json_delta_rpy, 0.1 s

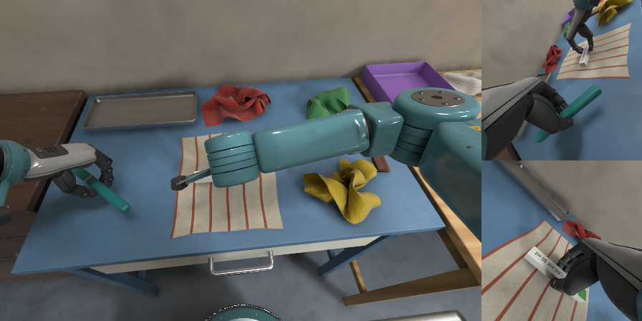R 467 0 813, 0 0 -100, 100 -1 0, 17, tips 15 29 124, 21 61 125, 4 62 125. L 430 255 863, 0 0 -100, -77 64 0, 16, tips 15 -30 124, 21 -61 125, 4 -61 125. Base. Head -6 54. Camera 179 -7 1261, 58 -6 -81, -10 -99 0

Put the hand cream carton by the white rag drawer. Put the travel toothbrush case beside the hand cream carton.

{"right": {"position": {"x": -0.4, "y": -0.2, "z": -3.3}, "grip": 0.03}, "left": {"grip": 0.01}}
